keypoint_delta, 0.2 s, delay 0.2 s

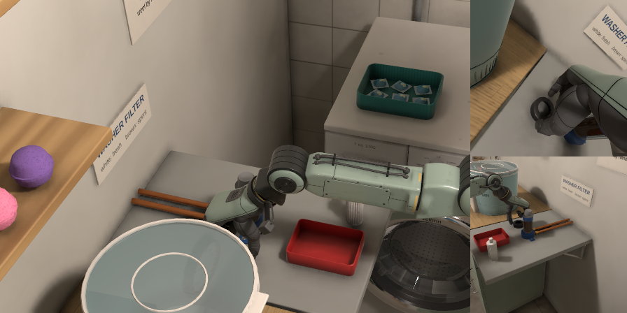R -100 1162 1079, 0 100 0, -93 0 37, 40, tips 20 16 149, 20 98 150, 8 52 90, -13 49 80. Base. Camera 1198, -5 65 76, 100 8 0

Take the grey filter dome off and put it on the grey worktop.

R501414502491499504508500497t500505500i500492500m500500500r500500499 B500500500
